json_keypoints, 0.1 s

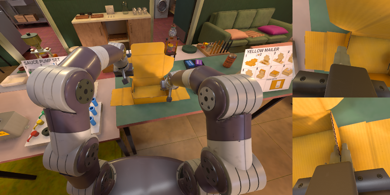R 544 -134 24, 55 6 -83, 8 -100 -1, 6. L 534 99 108, 33 -3 -94, 4 -100 5, 0. Base. Head 0 49. Camera 36 -16 528, 65 1 -76, 0 -100 -1
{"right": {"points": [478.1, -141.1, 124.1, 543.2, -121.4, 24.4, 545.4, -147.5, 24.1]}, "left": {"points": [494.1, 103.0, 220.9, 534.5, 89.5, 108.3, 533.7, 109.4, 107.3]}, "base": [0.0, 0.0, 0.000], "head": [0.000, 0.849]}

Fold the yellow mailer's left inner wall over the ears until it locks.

{"right": {"points": [478.5, -142.0, 123.9, 543.5, -124.2, 24.1, 545.2, -144.1, 23.6]}, "left": {"points": [476.9, 146.5, 224.4, 517.2, 129.1, 112.3, 516.4, 149.3, 110.7]}}
